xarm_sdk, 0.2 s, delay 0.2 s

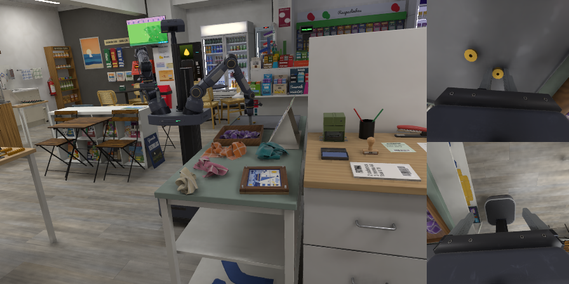R 445 5 306, 0 0 -100, 0 -100 0, 110. L -80 571 22, 0 0 -100, 97 25 0, 23. Base. Camera 2206 1042 576, -91 -32 -28, -31 95 -8
right.set_servo_cartesian([445.4, 4.6, 305.7, 179.9, 0.1, 0.0])
right.set_gripper_position(850)
left.set_servo_cartesian([-79.8, 570.5, 21.6, -179.9, 0.2, 104.7])
left.set_gripper_position(181)
base.move(0.0, 0.0, 0.0)

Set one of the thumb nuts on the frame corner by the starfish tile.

right.set_servo_cartesian([445.3, 4.5, 305.8, 179.9, 0.1, 0.0])
left.set_servo_cartesian([-71.9, 572.7, 59.9, -179.9, 0.1, 106.9])
left.set_gripper_position(134)
